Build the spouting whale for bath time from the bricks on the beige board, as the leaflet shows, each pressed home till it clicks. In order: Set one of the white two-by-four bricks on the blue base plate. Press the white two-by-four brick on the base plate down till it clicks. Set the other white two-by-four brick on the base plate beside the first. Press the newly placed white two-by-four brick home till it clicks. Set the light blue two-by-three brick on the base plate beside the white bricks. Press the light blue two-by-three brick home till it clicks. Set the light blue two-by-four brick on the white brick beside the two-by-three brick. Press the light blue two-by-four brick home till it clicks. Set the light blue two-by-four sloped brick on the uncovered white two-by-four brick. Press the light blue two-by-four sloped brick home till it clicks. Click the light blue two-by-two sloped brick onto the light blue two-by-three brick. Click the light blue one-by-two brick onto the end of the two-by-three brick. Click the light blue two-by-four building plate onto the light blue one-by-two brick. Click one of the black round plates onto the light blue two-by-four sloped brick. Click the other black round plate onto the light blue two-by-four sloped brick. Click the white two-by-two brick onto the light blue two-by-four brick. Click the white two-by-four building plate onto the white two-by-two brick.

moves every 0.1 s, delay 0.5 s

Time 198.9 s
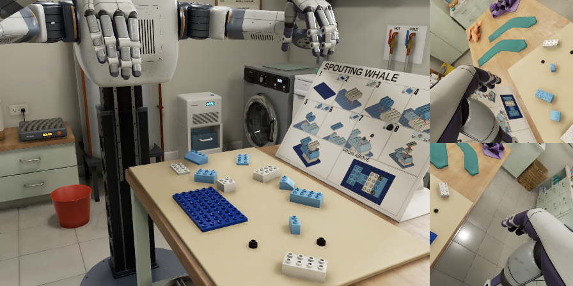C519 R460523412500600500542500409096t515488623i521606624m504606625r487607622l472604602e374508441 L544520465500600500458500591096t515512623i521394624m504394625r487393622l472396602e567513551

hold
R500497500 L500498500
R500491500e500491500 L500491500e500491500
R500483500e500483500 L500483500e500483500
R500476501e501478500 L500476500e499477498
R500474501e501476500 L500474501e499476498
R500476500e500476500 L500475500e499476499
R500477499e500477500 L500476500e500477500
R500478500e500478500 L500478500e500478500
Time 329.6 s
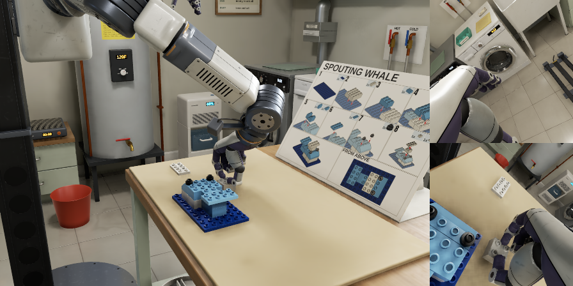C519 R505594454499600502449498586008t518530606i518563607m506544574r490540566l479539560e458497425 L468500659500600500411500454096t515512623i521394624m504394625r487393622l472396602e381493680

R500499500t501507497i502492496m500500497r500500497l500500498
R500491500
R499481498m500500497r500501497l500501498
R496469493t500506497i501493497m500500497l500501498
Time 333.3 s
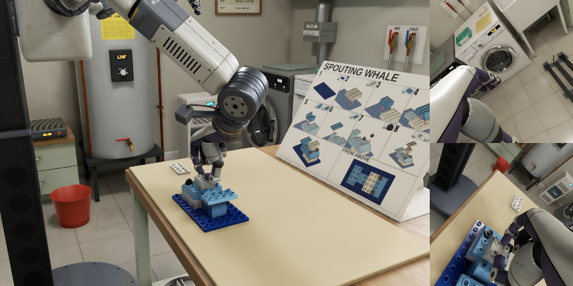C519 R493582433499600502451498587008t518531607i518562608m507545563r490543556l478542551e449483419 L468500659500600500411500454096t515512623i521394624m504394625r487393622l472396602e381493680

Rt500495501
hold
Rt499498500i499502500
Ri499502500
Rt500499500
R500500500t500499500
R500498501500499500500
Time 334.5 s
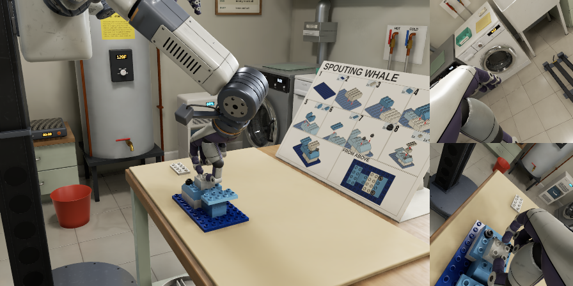C519 R493582433499600502450498587015t517526606i517567608m507545563r490543556l478542551e449483419 L468500659500600500411500454096t515512623i521394624m504394625r487393622l472396602e381493680

R488498532500472501500m500499505r500499505l500500503
R488500532500472501500l500500502
R488501531500472500500l500500502
R488501531500472500500
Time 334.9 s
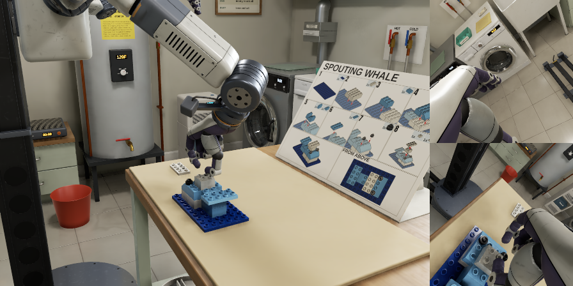C519 R491579439499600502436498576014t517526606i517567607m507544568r490542560l478541554e448481419 L468500659500600500411500454096t515512623i521394624m504394625r487393622l472396602e381493680

R488501531500472500500
R488502531500473500500l501499501
R488504531500473501500
R488506532500473501500
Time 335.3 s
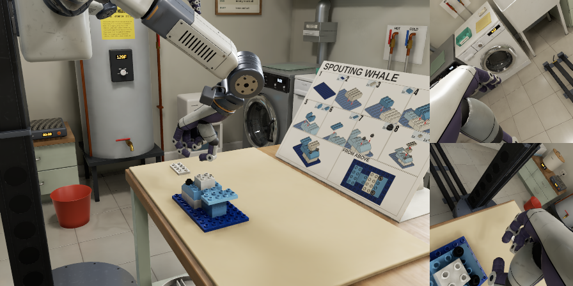C519 R486578453498600501410498544014t517527606i517568608m507543574r490541565l478540558e451485420 L468500659500600500411500454096t515512623i521394624m504394625r487393622l472396602e381493680

R488507531500473500500
R489511529500474500500
R490515527500477500500
R492518519500484500500
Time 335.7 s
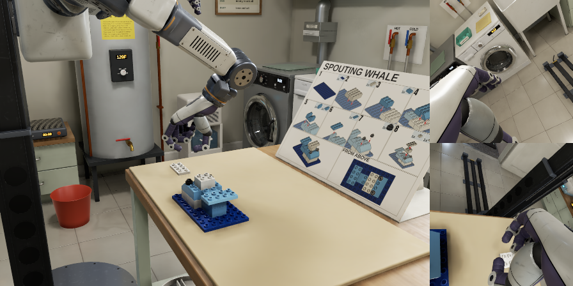C519 R480579466498600500400498504014t517527606i517568608m507543574r490541566l479539559e457492423 L468500659500600500411500454096t515512623i521394624m504394625r487393622l472396602e381493680

R496517509500492500500
R499510502
R499503500
hold
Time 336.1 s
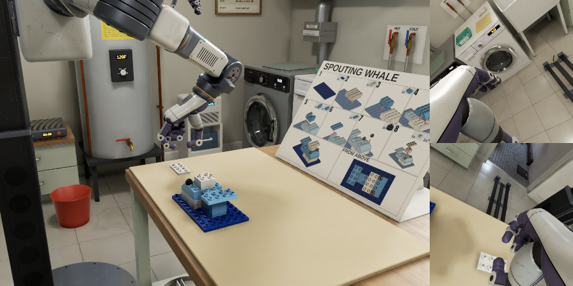C519 R476583479498600499406498465014t517527606i517568608m507543574r490541566l479539560e464504430 L468500659500600500411500454096t515512623i521394624m504394625r487393622l472396602e381493680

hold
R501504500e503499502
R501509499
R502513500
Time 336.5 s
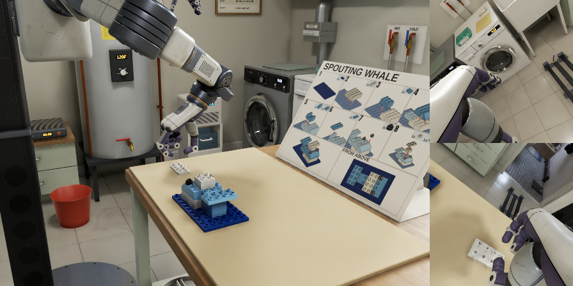C519 R475589483498600499411498455014t517527606i517568608m507543574r490541566l479539560e466508432 L468500659500600500411500454096t515512623i521394624m504394625r487393622l472396602e381493680

R501515500500500501500
R500513500
R500510499
R500507500
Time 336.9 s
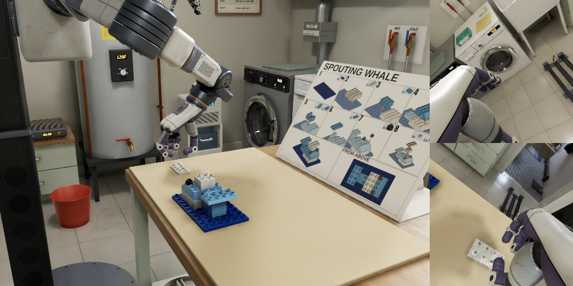C519 R474590483498600499410498455014t517527606i517568608m507543574r490541566l479539560e466508433 L468500659500600500411500454096t515512623i521394624m504394625r487393622l472396602e381493680

R500504500
R500502500
hold
hold
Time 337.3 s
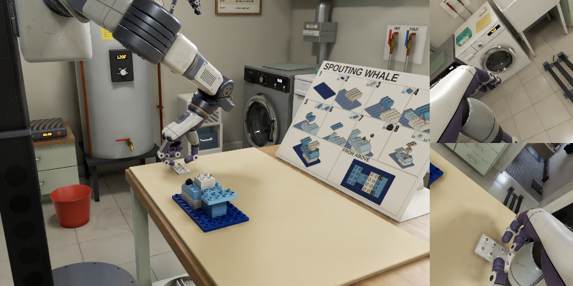C519 R475596482497600499411497455014t517527606i517568608m507543574r490541566l479539560e467510434 L468500659500600500411500454096t515512623i521394624m504394625r487393622l472396602e381493680

Rt500505500i500495500
hold
Ri500500499
Rt500500499i500498499
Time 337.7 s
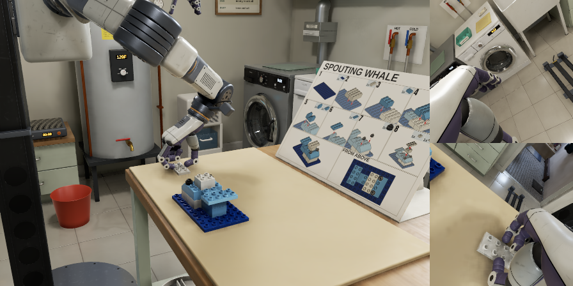C519 R475597482497600499411497455014t517527606i517568608m507543574r490541566l479539560e467511435 L468500659500600500411500454096t515512623i521394624m504394625r487393622l472396602e381493680

Rt501502498i501496498m500500498r500500498l500500498
Rt501502499i501495499m500500497r500500497l500500497
Rt501503499i501495499m500500497r500500497
Rt500503499m500500497r500500497l501501497
Rt500502500i500498500m500500497r500500497
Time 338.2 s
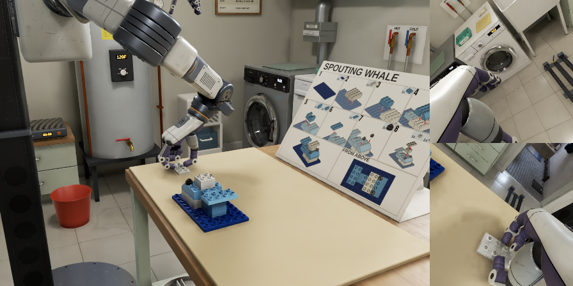C519 R475597482497600499410497456009t517531606i517566607m507543574r490541566l479539560e467511435 L468500659500600500411500454096t515512623i521394624m504394625r487393622l472396602e381493680

Ri500498499m500500497l500501498
Rt500502499m500500497r500501498l500501498
Rm500501498r500501498
R500496499
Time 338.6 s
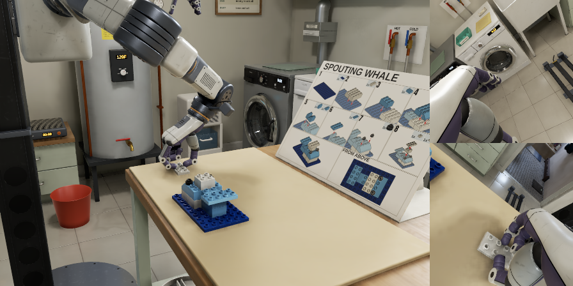C519 R475597482497600499411497455008t518530606i518563607m507543570r490540562l479539556e467511435 L468500659500600500411500454096t515512623i521394624m504394625r487393622l472396602e381493680

R501487497500502500500
R504479490500509500500t500502499i501496499
R508475480500518500500
R511476472500525500500
R512480469501528500500
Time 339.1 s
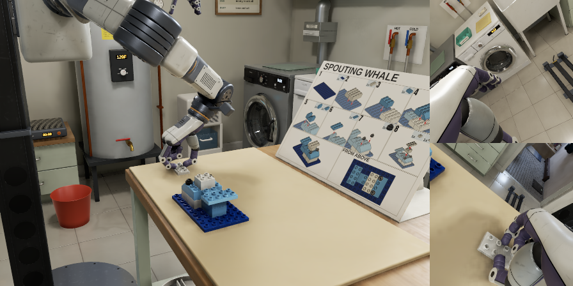C519 R475596482497600499411497455008t518531606i518563607m507544566r490541559l479541553e467511434 L468500659500600500411500454096t515512623i521394624m504394625r487393622l472396602e381493680

R512485468500529500500
R513487468500530500500t500503499
R513489468500529500500
R512490468500528500500
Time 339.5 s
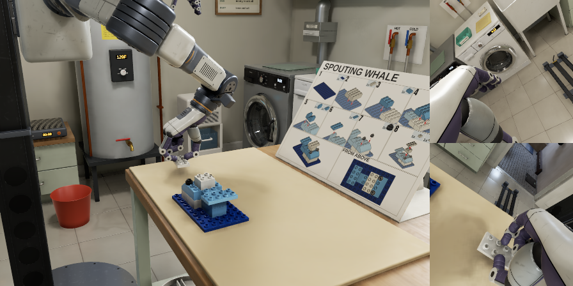C519 R478586475497600499403497478008t518531606i518563608m507544566r490541559l479541553e462500428 L468500659500600500411500454096t515512623i521394624m504394625r487393622l472396602e381493680

R512491467500529500500t500504498i500495498m500500499r499501499l500500499
R512492468500529499500i500496498
R513493468500529499500t500503499
R512494468500529500500
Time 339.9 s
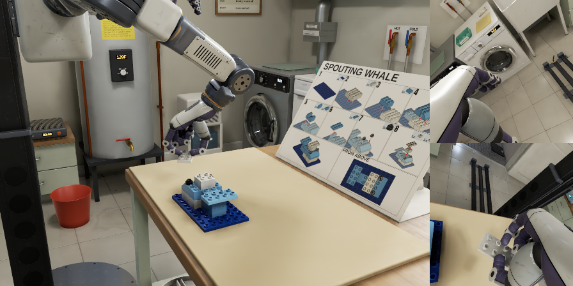C519 R482581463497600501401497515008t518531606i518563608m507544566r490541559l479541553e454489422 L468500659500600500411500454096t515512623i521394624m504394625r487393622l472396602e381493680

R512496469500528500500t500504498i501495498m500500499
R511499472500525500500i501496498
R509503477500520500500i501495498r500500499
R506507485500514500500t500505498r500501498l500501499
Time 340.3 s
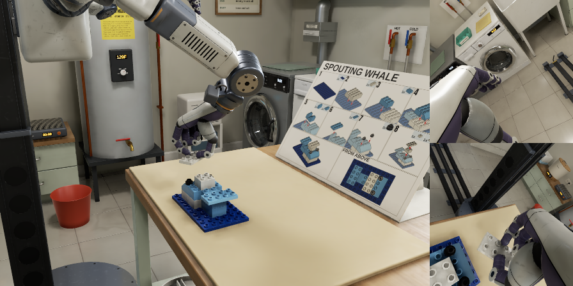C519 R487577449498600502417498555008t518531606i518563608m507544565r490542558l478541552e449482420 L468500659500600500411500454096t515512623i521394624m504394625r487393622l472396602e381493680

R503507492499507500500t500504498m500501499
Rt500503499i501497499r500501500
R500501500m500500501r500500501l501499501
hold
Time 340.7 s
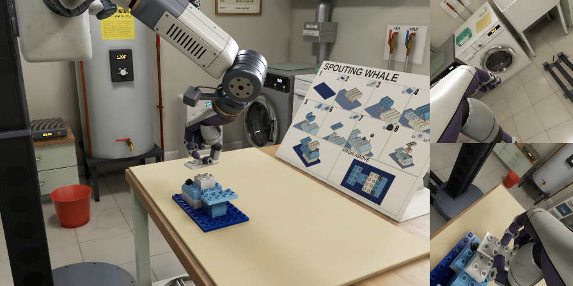C519 R492576436499600503444497583008t518531606i518563608m507544564r490542558l478541552e447479419 L468500659500600500411500454096t515512623i521394624m504394625r487393622l472396602e381493680

Ri500497498m500499502r500499501
R500501500501500500500
R499502500502499500500
R499503500502499501500
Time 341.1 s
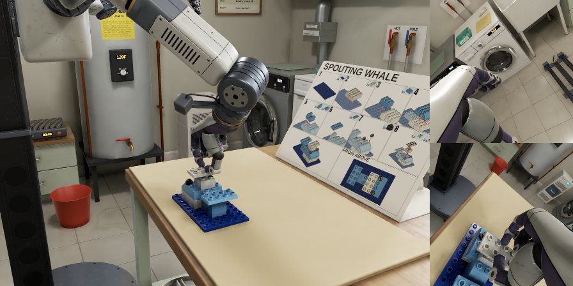C519 R493578433499600502452498588008t518531606i518563608m507545563r490543557l478542551e447480419 L468500659500600500411500454096t515512623i521394624m504394625r487393622l472396602e381493680

R500503500501499501500
R500504500
R500505500
R500506500
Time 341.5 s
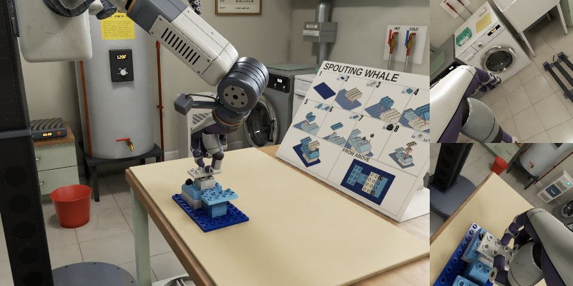C519 R493579433499600503452497588007t518531606i518563608m507544566r490542558l479541552e448480419 L468500659500600500411500454096t515512623i521394624m504394625r487393622l472396602e381493680

R500509500t500504499i501495499
R500511500i501494498m500500499
R500512500t500505499m500501498r500501499l500501499
R500513500t500506499i501493498r500501498
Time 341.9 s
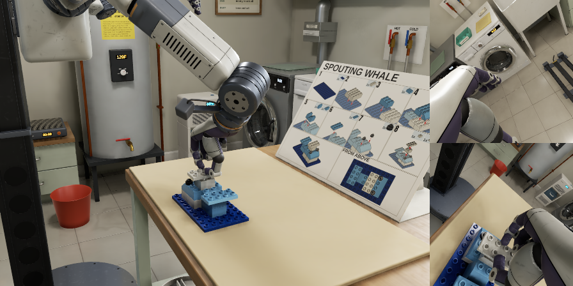C519 R493580434498600504451495587007t518531606i518563608m507544566r490542558l479541552e449482419 L468500659500600500411500454096t515512623i521394624m504394625r487393622l472396602e381493680

Ri501492498
R499510501t500507499m500500499
R499506501
R499504500
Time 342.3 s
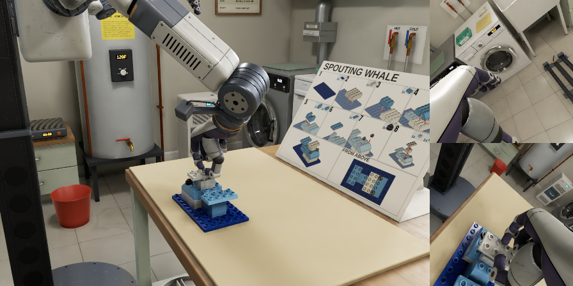C519 R493580433499600504451496587007t518531605i518564607m507544565r490542558l479541552e449482420 L467500660500600500411500454096t515512623i521394624m504394625r487393622l472396602e381493680

hold
hold
R500502500
R500500500
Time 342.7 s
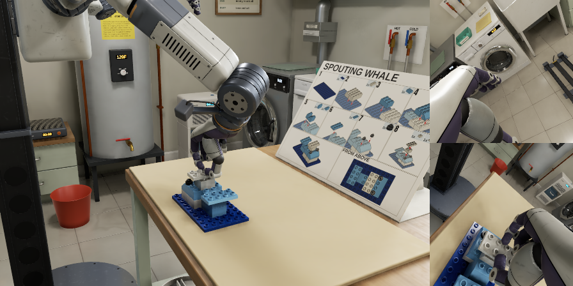C519 R493580433498600504451496587008t518531605i518563607m507545563r490543556l478542551e449482419 L467500659500600500411500454096t515512623i521394624m504394625r487393622l472396602e381493680

R500498500
R500496500
R500496501t501505498i501494498l500500499
R500497501t501503498i501496498l501500500
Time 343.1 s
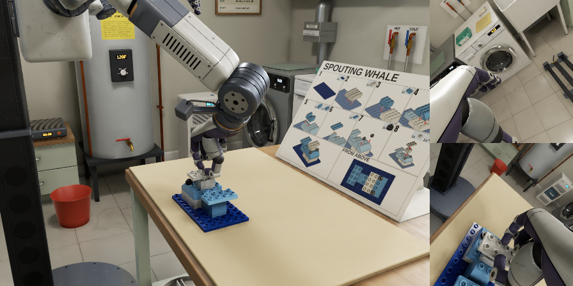C519 R493580433498600504451496587008t517531606i518563608m507545563r490543556l478542551e449482419 L468500659500600500411500454096t515512623i521394624m504394625r487393622l472396602e381493680

Rm500500501r500500501l500500501
Rm500500502
Rr500499502l500499502
hold
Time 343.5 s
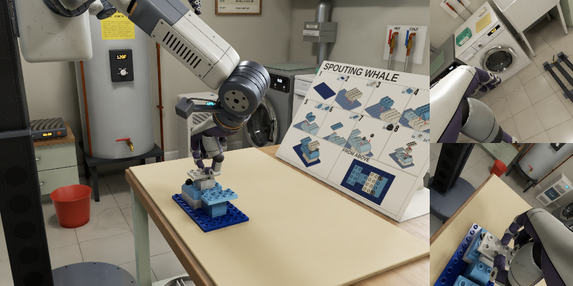C519 R493579433498600504451495587007t517531606i518563608m507545563r490543556l478542551e448481419 L468500659500600500411500454096t515512623i521394624m504394625r487393622l472396602e381493680

hold
R500502500501499500500
R500503499
R500504499500499500500
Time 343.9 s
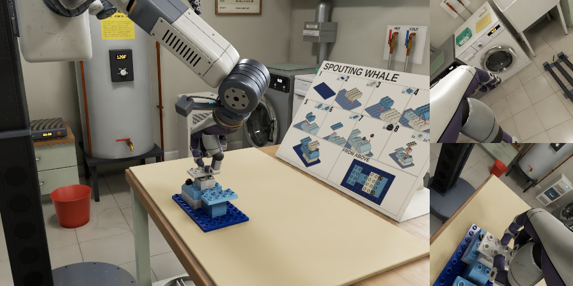C519 R493578434498600504451495587008t518531606i518563608m507545565r490542558l478541553e448481419 L468500659500600500411500454096t515512623i521394624m504394625r487393622l472396602e381493680

R500504499
R500504500
R500505500
R500507500m500499501
R499509500t500504499i501495499m500499500
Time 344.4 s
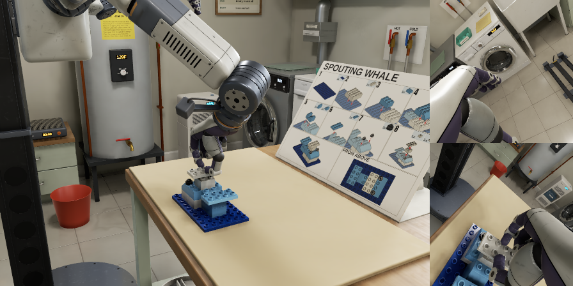C519 R493579433498600505450495587008t518531606i518563608m507545565r490542559l478541553e449482419 L468500659500600500411500454096t515512623i521394624m504394625r487393622l472396602e381493680

R499510500t500505498i501494498m500500499r500501498l501501499
R500509500t500506498i501493498m500501498
Rl500501498
Rt500507498i501492497
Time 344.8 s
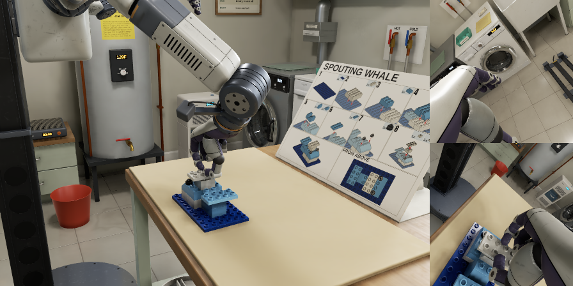C519 R493580433498600505450495586008t518531606i518563607m507545565r490542559l478541553e449482420 L467500659500600500411500454096t515512623i521394624m504394625r487393622l472396602e381493680

R499505500m500500499r500500499
R499502500i501492498
R500501500
hold
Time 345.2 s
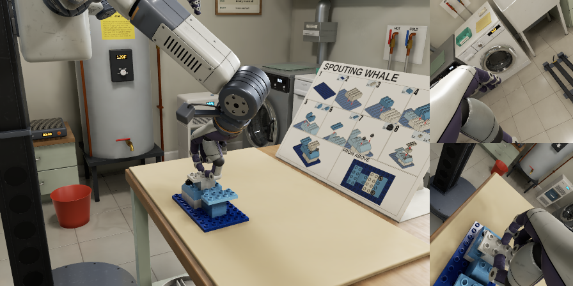C519 R493581433499600505450495587008t518531605i518563607m507545564r490543557l479542552e450483420 L467500660500600500411500454096t515512623i521394624m504394625r487393622l472396602e381493680

hold
R500502500
Rt500505498i501494498
R500501500t500502499i500498499
